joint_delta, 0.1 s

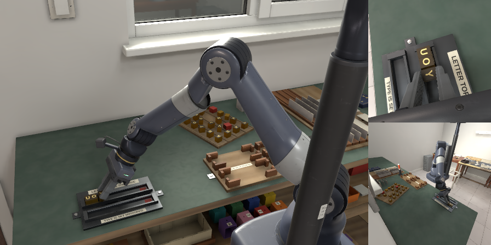R joints -43 49 82 51 34 92, 414 464 39, -1 59 -81, 100 2 0, 23. Torso joints 410. Base. Camera -387 526 728, 80 -32 -50, -36 -93 1

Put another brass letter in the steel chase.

R498506496502498498477 B500500500
